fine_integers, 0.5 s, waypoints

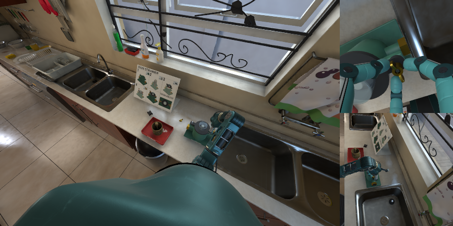R 539 -91 143, 1 -1 -100, -86 -51 -1, 23, tips 0 -20 151, 18 11 152, -16 10 151. Base. Camera 98 30 799, 55 24 -80, 40 -92 0
53887,-9118,14286,27216,-15584,316,2321,0,-1963,15118,1825,1054,15167,-1646,951,15132,0,0,0

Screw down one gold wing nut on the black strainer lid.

53435,-9325,16227,27874,-16707,1363,4981,0,-3345,15228,2904,1684,15196,-2913,1674,15234,3,0,2
